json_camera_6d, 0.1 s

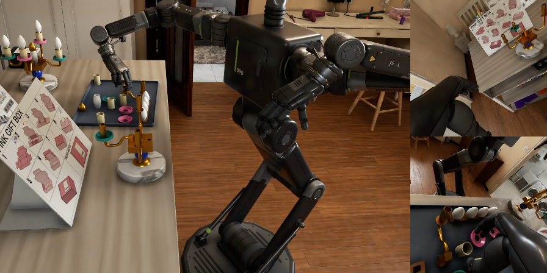R -351 -210 1649, -5 85 52, 75 37 -54, 48, tips 15 15 124, 24 78 125, 6 79 125, -10 40 66, -21 39 60. L 187 -23 948, -6 85 52, 97 -7 23, 96, tips 15 12 123, 21 -106 124, 4 -106 125, -13 -107 122, -28 -104 102. Base. Camera 1652, 5 -85 -52
{"right": {"position": [-0.351, -0.210, 1.649], "rotation": [0.654, -0.362, 0.664, 0.754, 0.374, -0.540], "gripper": 0.048, "thumb": [0.015, 0.015, 0.124], "index": [0.024, 0.078, 0.125], "middle": [0.006, 0.079, 0.125], "ring": [-0.010, 0.040, 0.066], "little": [-0.021, 0.039, 0.060]}, "left": {"position": [0.187, -0.023, 0.948], "rotation": [-0.231, -0.519, 0.823, 0.971, -0.073, 0.226], "gripper": 0.096, "thumb": [0.015, 0.012, 0.123], "index": [0.021, -0.106, 0.124], "middle": [0.004, -0.106, 0.125], "ring": [-0.013, -0.107, 0.122], "little": [-0.028, -0.104, 0.102]}, "base": [0.000, 0.000, 0.000]}

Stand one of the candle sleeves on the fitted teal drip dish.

{"right": {"position": [-0.350, -0.207, 1.652], "rotation": [0.655, -0.366, 0.661, 0.754, 0.375, -0.539], "gripper": 0.048, "thumb": [0.015, 0.016, 0.124], "index": [0.024, 0.077, 0.125], "middle": [0.006, 0.079, 0.125], "ring": [-0.010, 0.041, 0.066], "little": [-0.021, 0.039, 0.060]}, "left": {"position": [0.187, -0.023, 0.948], "rotation": [-0.230, -0.520, 0.823, 0.971, -0.073, 0.226], "gripper": 0.096, "thumb": [0.015, 0.012, 0.123], "index": [0.021, -0.106, 0.124], "middle": [0.004, -0.106, 0.125], "ring": [-0.013, -0.107, 0.122], "little": [-0.028, -0.104, 0.102]}, "base": [0.000, 0.000, 0.000]}
